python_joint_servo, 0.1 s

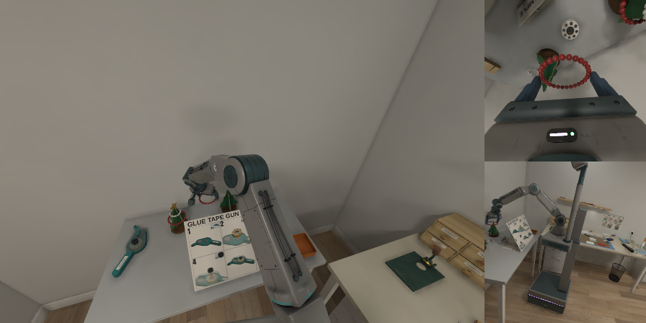R joints -15 47 21 82 -51 46 -100, 676 251 202, 41 -15 -90, 32 95 -1, 98. Torso joints 590. Base. Camera 12 140 824, 84 -10 -53, -11 -99 0
arm.servo_j([-0.269, 0.813, 0.364, 1.434, -0.882, 0.810, -1.737])
arm.gripper.move(0.098)
torso.move(0.590)
base.move(0.000, 0.000, 0.000)

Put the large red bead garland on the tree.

arm.servo_j([-0.169, 0.833, 0.380, 1.398, -0.881, 0.767, -1.875])
arm.gripper.move(0.088)
